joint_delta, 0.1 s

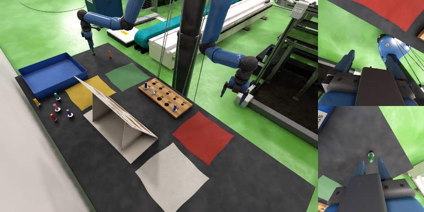R joints 71 19 79 0 -99 -26, 234 -663 86, 0 0 -100, -71 -71 0, 38. L joints 53 -10 121 0 -111 -53, 250 440 122, 0 0 -100, 0 -100 0, 94. Torso joints 815. Base. Camera 1034 413 786, -58 -32 -75, -51 86 3

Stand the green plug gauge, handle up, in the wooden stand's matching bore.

R500499468500534500500 B500500500
